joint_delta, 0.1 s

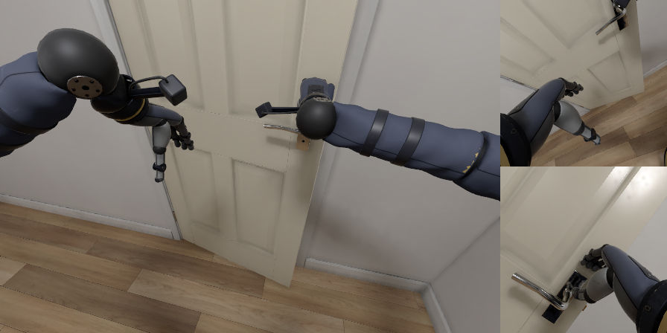R joints 101 17 -91 89 -163 72 -95, 716 0 1089, 74 0 -67, 67 0 74, 52, tips 15 14 124, 21 80 126, 4 81 125, -12 81 122, -27 83 109. L joints 101 65 -64 124 82 -98 57, 452 254 1048, 0 0 -100, -100 0 0, 96, tips 15 12 123, 21 -106 124, 4 -106 125, -13 -107 122, -28 -104 102. Torso joints 563. Camera 136 20 1290, 79 18 -59, 23 -97 0

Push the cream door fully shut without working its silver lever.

R512501472454507432510499t500500500i500500500m500500500r500500500l500500500 L499498499498499501499500
